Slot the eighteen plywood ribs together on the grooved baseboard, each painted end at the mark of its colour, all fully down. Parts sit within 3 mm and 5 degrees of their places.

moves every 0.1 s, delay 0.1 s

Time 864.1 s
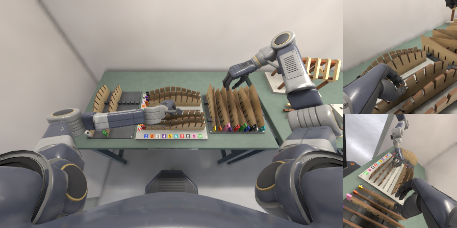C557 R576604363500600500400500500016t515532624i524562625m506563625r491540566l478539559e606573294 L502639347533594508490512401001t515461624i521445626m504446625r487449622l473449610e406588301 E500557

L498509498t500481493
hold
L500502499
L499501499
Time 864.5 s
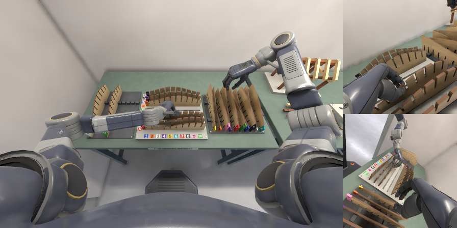C557 R576604363500600500400500500016t515532624i524562625m506563625r491540566l478539559e606574294 L502641347536593509490513401001t515461624i521445626m504446625r487449622l473449610e404590298 E500557

hold
hold
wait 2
L499502498t499486495i499510496m500502499r501505498
Lt500495499i500503499m500501500r500502499
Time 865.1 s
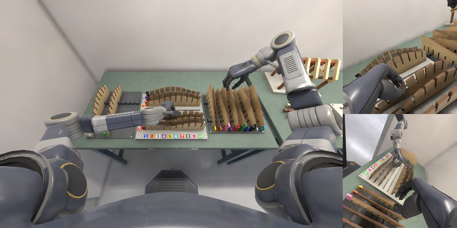C557 R576604363500600500400500500016t515532624i524562625m506563625r491540566l478539559e606574294 L502641346536593508490513401001t515461624i521445626m504446625r487449622l473449610e404589298 E500557

Lt500501500i500499500m500499500r500499500l500499500
Lt500502500i500498500m500498500r500498500l500497500
Lt500503500i500497500m500496500r500496500l500496500
Lt500504500i500496500m500495500r500496500l500495500
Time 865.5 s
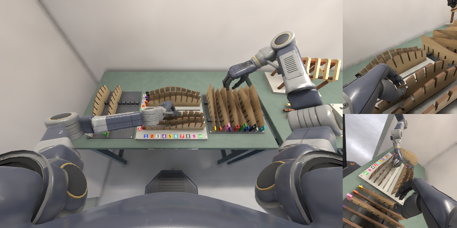C557 R576604363500600500400500500016t515532624i524562625m506563625r491540566l478539559e606573294 L501641346536593508490513401005t516464625i522443626m504445625r487448622l473448609e403590298 E500557

Lt500504500i500495500m500495500r501493499l500493500
Lt500502500i500497500r500493500
Ll500494500
Li499500499r500497500l500495500
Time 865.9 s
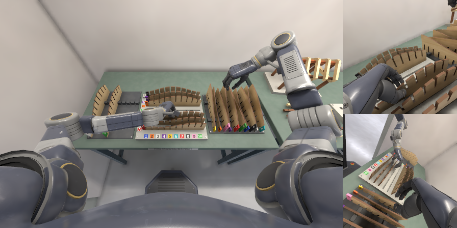C557 R576604363500600500400500500016t515532624i524562625m506563625r491540566l478539559e606574294 L501642346536593508490513401013t515468625i522439626m504439625r487440622l473441609e403590298 E500557

L500497499m500499500
L500485499
L498472499500499500500t499501500i500499500m500499500r500499500l500498500
L490463500499497500500m500499500e492479507
